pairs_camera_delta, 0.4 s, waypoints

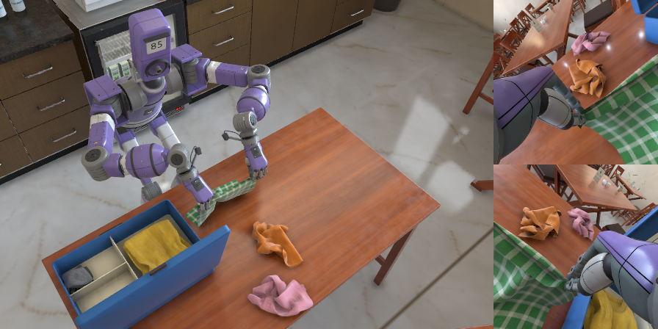R -152 146 1609, -3 64 77, 69 57 -44, 0, tips 16 36 125, 21 48 125, 4 47 125, -12 47 122. L 25 46 1700, -4 64 77, -50 -67 54, 0, tips 17 -38 125, 21 -53 126, 3 -49 127, -13 -47 121. Base. Camera 1486, 3 -64 -77

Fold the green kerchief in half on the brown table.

R: position x=+21 y=+51 z=+11 rotation rx=-0.3 ry=+0.1 rz=+0.1 thumb thumb_x=+1 thumb_y=+16 thumb_z=-5 index index_x=-1 index_y=-9 index_z=-3 middle middle_x=+0 middle_y=-3 middle_z=-2 ring ring_x=+0 ring_y=+0 ring_z=+0 | L: position x=+24 y=+50 z=+13 rotation rx=+0.0 ry=+0.2 rz=-0.3 grip=+1 thumb thumb_x=-1 thumb_y=-13 thumb_z=-4 index index_x=+0 index_y=+8 index_z=-3 middle middle_x=+0 middle_y=+5 middle_z=-3 ring ring_x=+0 ring_y=+0 ring_z=+0 | base forward=+0 left=+0 turn_left=+0.0
